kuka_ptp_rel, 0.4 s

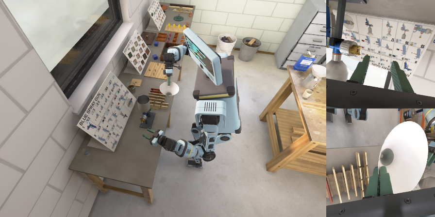R joints 103 47 -69 121 -71 75 -122, 386 -88 1056, -13 56 -82, -21 79 57, 2. L joints 9 13 26 132 60 -54 147, 461 332 955, 92 -34 -21, 35 94 0, 44. Torso joints 438. Base. Camera 208 929 2079, 13 -59 -79, -98 -22 1

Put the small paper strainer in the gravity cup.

R: PTP_REL {A1 5.84, A2 -5.26, A3 2.39, A4 -4.47, A5 2.25, A6 2.98, A7 6.72}
R: GRIP(4.0)
L: PTP_REL {A1 0.02, A2 0.02, A3 0.01, A4 -0.09, A5 0.06, A6 0.02, A7 -0.04}
